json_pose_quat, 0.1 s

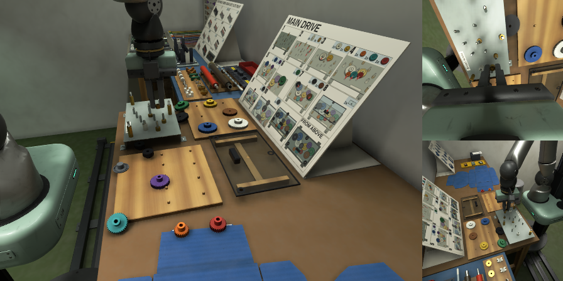R 373 148 96, 0 0 -100, 99 -11 0, 12. Base. Camera 363 -484 362, 19 83 -53, 97 -24 -2
{"arm": {"position": [0.373, 0.148, 0.096], "rotation": [0.001, -0.746, -0.666, -0.001], "gripper": 0.012}, "base": [0.000, 0.000, 0.000]}

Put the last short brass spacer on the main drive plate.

{"arm": {"position": [0.376, 0.198, 0.101], "rotation": [0.001, -0.769, -0.640, 0.000], "gripper": 0.009}}
